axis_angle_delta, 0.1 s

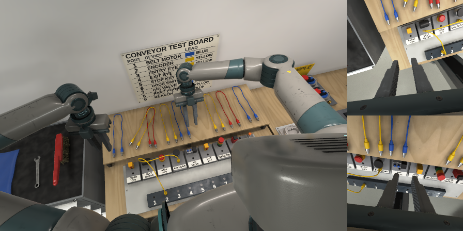R 525 -21 1070, -43 0 -91, 0 -100 -1, 29. L 428 361 1209, -16 3 -99, -17 -99 0, 30. Base. Camera 78 122 1861, 54 -7 -84, -23 -97 -6

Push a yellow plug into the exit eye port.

right position: 1.5 3.3 -2.7; rotation: -0.05 1.00 0.00 0.8
base: 0.0 0.0 0.0
